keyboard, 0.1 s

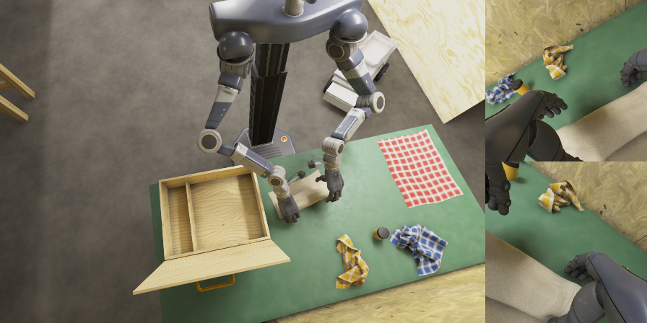R 217 1192 267, 12 99 7, 40 2 -92, 76, tips 15 1 124, 21 92 125, 4 92 125, -13 93 121, -28 94 107. L 359 1137 338, -13 99 -4, -40 -2 92, 85, tips 15 4 124, 21 -97 125, 4 -97 125, -13 -97 122, -27 -97 106. Base. Camera 2060, 0 92 39, 100 0 0

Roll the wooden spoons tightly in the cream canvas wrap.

L> a2 f10 w1
